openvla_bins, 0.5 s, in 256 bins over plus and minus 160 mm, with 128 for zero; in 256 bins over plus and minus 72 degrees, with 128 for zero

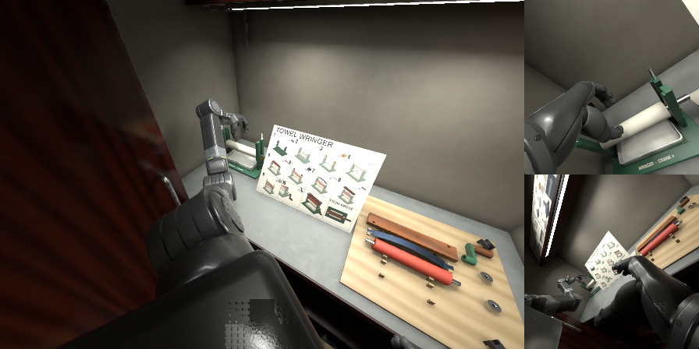R 196 313 261, -68 -53 51, 73 -47 49, 96, tips 15 -12 123, 21 106 124, 4 106 125, -13 107 122, -28 104 102. L -102 -194 845, 14 58 80, -53 73 -43, 48, tips 15 -15 124, 24 -78 126, 7 -78 126, -10 -40 66, -21 -39 60. Base. Head 63 41. Camera 589, 0 -75 -66

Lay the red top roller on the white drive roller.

128 128 128 128 128 128 255 128 128 128 128 128 128 128 128 128 128 128 128 128 128 128 138 115 52 128 129 127 133 128 128 128 128 128 128 128 128 128 128 128 128 128 128 128 128 128 128 128 128
